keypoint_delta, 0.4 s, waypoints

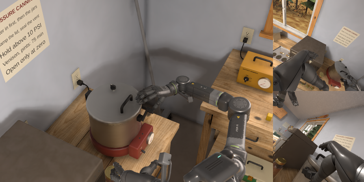R 33 1225 1116, -72 53 -44, -45 -85 -28, 96, tips 12 -23 119, 21 106 124, 4 106 125, -13 107 122, -28 104 102. L -10 878 573, 3 53 85, 99 -11 3, 96, tips 15 12 123, 21 -106 124, 4 -106 125, -13 -107 122, -28 -104 102. Camera 1518, -1 71 71, 100 1 0

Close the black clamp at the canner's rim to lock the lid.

R481468463498499500499499501t506522507i500499500l500500500 L500500497499500499499500499
